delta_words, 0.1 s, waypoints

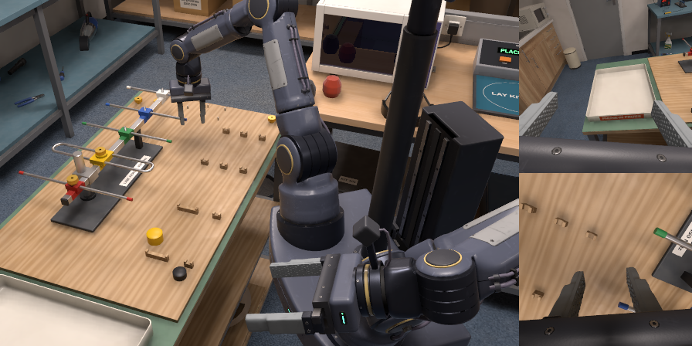R -187 812 1272, 0 100 0, -98 0 -18, 48. L 18 551 435, -93 31 18, 27 27 93, 110. Base. Camera 972, 1 62 78, 100 -1 0

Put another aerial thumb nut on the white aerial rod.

R right 105 down 44 away 96 ccw 14 B500500500
